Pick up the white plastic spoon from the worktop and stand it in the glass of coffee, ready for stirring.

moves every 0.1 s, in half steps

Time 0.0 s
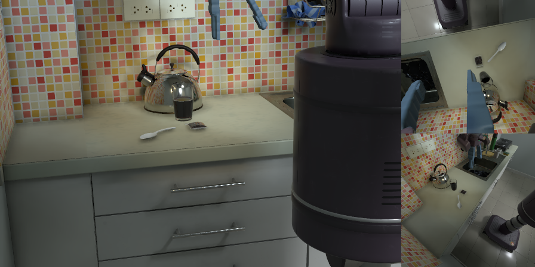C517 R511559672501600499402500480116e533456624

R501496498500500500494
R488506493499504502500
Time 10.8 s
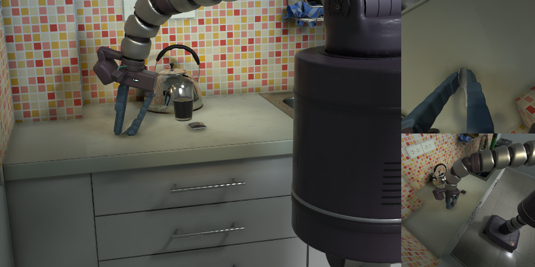C517 R440624664477597503404477515022e498521626

hold
R501500498500500500490
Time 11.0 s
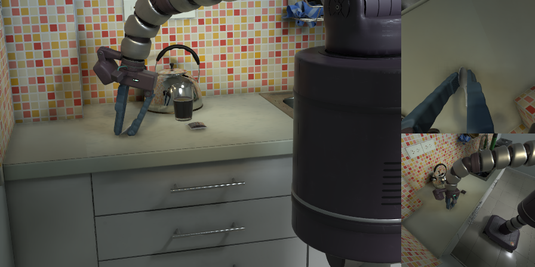C517 R440624664477597503404477515022e498521626

R501500498500500500490
hold
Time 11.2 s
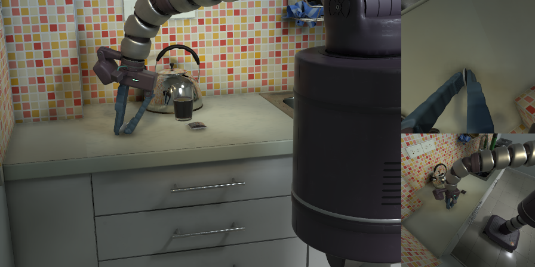C517 R440624664478597503404477515012e498521626

hold
R502500497500500500494
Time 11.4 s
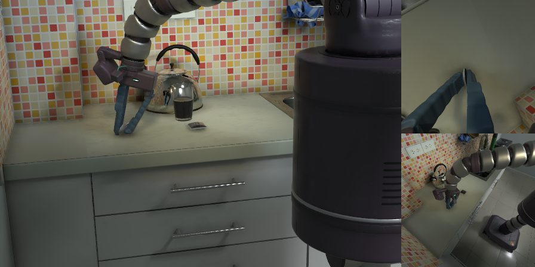C517 R440624664478597503404477515012e498521626

R502500497500500500494
R502500497500500500491
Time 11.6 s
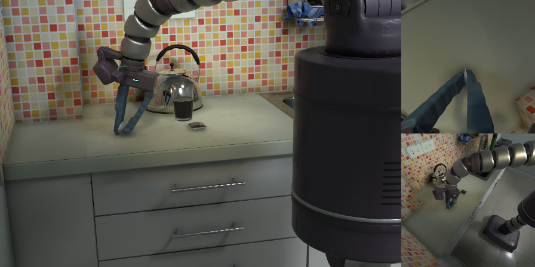C517 R440624664478597503404477515009e498521626

hold
hold
hold
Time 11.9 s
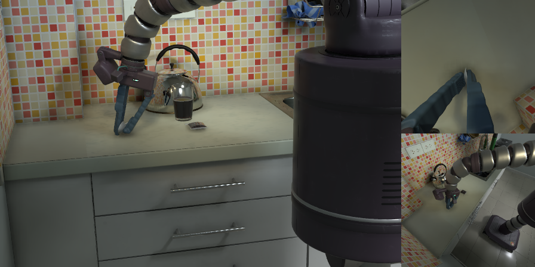C517 R440624664477597503404477515009e498521626

hold
hold
R507482488500490500500
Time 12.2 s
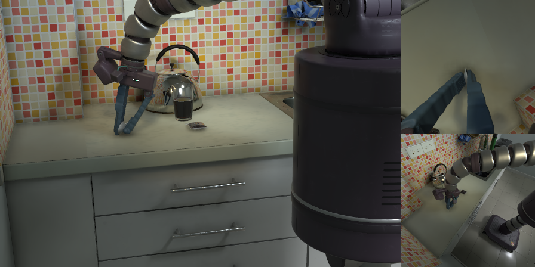C517 R440623663477597503404477515009e498521626

R512468479500478500500
R515464479498470499500
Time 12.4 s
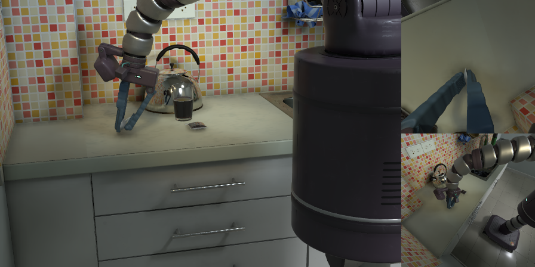C517 R442620661477597502403477505009e499515626

R511476481497466498500
R508486482498464499500
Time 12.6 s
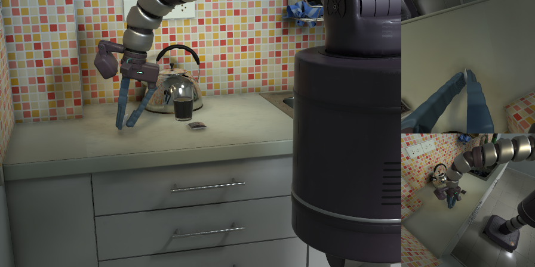C517 R443618659478598498403478492009e500515626

R510490483499462502500
R510492483499462502500
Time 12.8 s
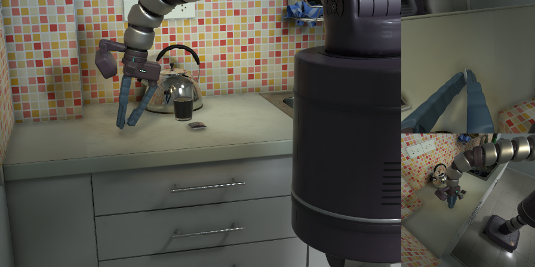C517 R444617657478597495405478478009e502516627

R510496483497464501500e502510508
R508494486499464502500
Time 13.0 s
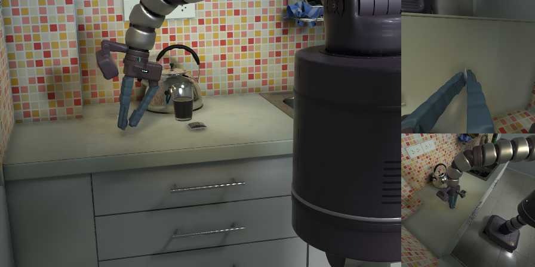C517 R444617656479597491409477465009e503516628

R510492487501464498500e494514503
R509494484500462500500e492510502
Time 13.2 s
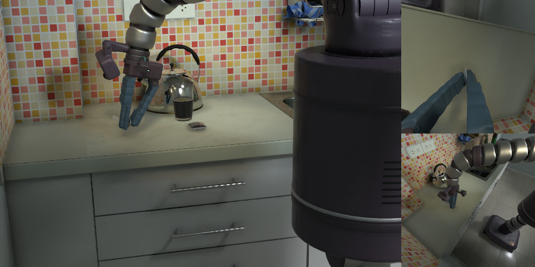C517 R445617654480597489415477452009e503517628

R509494484500462500500e487510502
R510494487501464498500
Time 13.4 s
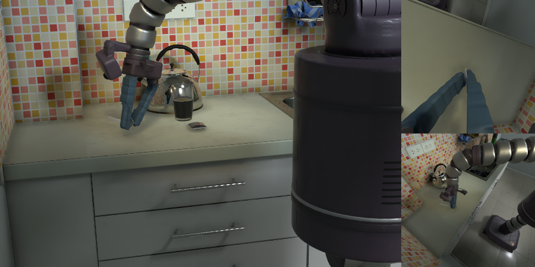C517 R446617653482597486423477440009e502516629

R509496484501464498500e483516497
R510496483498464499500e481510496
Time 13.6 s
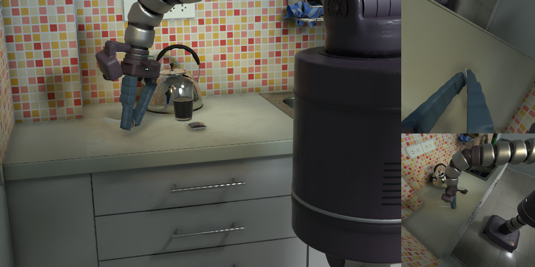C517 R447617652484597483432477430009e500517628

R512496484498464499500e481516496
R512496484501462498500e485518494
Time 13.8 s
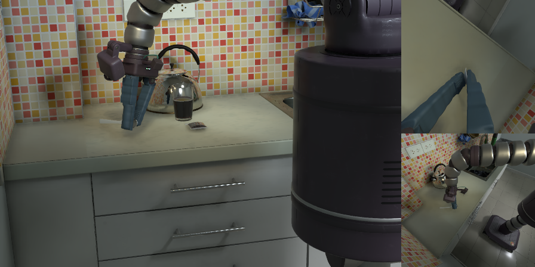C517 R448616651485597481440476424009e499517628

R512498484501464498500e488522493
R513496482501462498500e486518492
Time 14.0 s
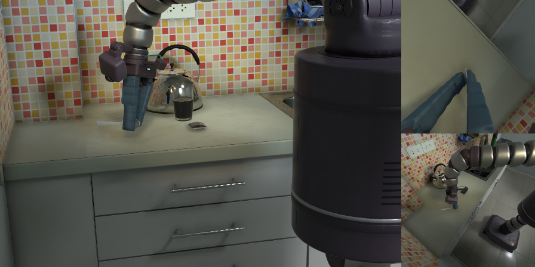C517 R449617649489597480454477414009e498518627

R513496482500464500500e487520495
R510496483500464500500e488522493
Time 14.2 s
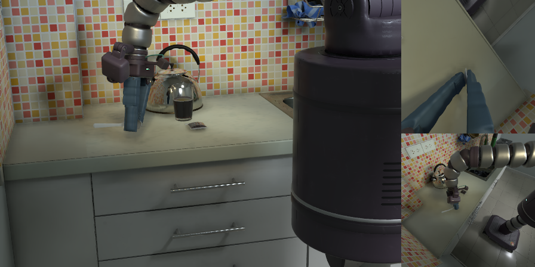C517 R451617647492597478467477408009e496518627

R511496485500464500500e483520490
R512498484501464498500e485518489
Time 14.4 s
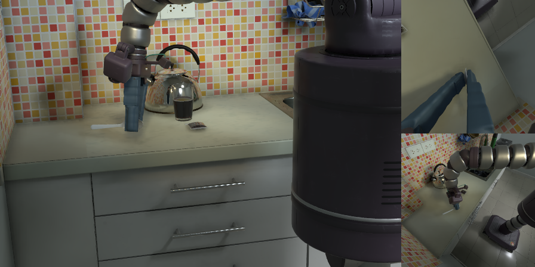C517 R451617645495597477481477405009e495518626

R513498482501464498500e489520491
R513494482500462500500e487510490
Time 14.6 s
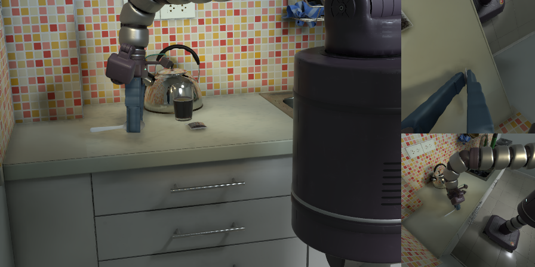C517 R453617644498597477494477403009e494518625

R511496481500464500500e485508489
R512498484501464498500e484514488
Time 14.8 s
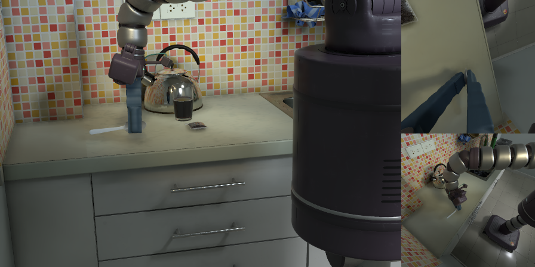C517 R453616642501597477505477403009e493517623

R511498485501464498500e488510488
R511494485500464500500e489508491
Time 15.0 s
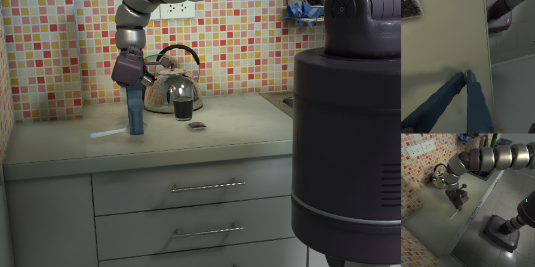C517 R455617640505597478522477405009e491517622

R510492487500464500500e491514492
R510498487500464500500e495514493
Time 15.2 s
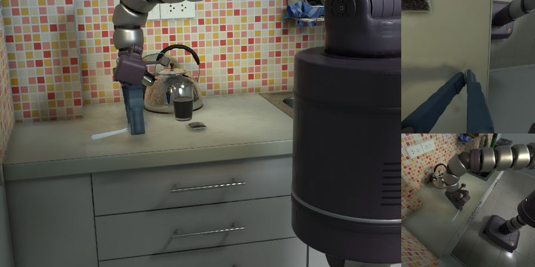C517 R456617639508597479535477409009e490517621

R510496487500464500500e492506490
R510496487500464500500
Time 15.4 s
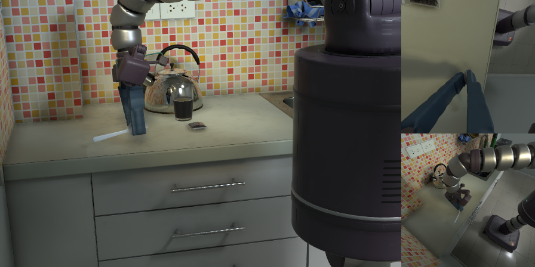C517 R456617638510597480544477413009e490516620

R510496487500464500500
R510494487500462500500
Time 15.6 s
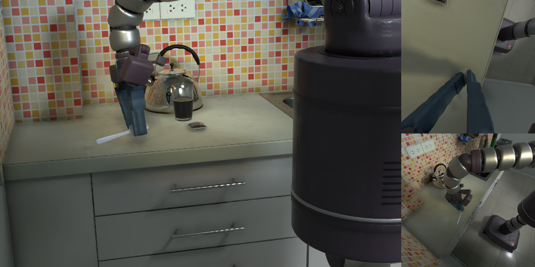C517 R457617637513597481556477420009e489515619

R512496488500464500500
R510498487500464500500
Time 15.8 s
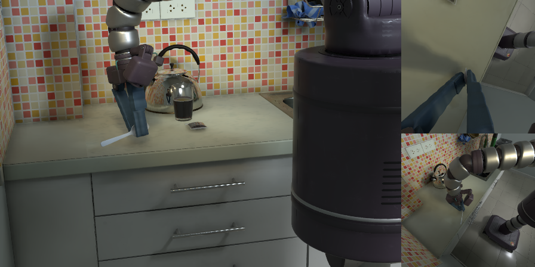C517 R458617636515597483567477429009e489514618

R510496487500464500500
R508498486500464500500
